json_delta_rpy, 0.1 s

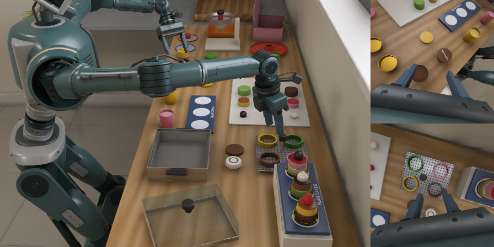R 633 -360 138, 21 3 -98, 18 -98 1, 46. L 504 373 103, 17 -56 -81, -96 -30 0, 74. Base. Camera 142 -1440 838, 18 84 -51, 97 -23 -4

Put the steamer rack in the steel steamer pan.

{"base": {"forward": 10.5, "left": 5.6, "turn_left": 0.6}}
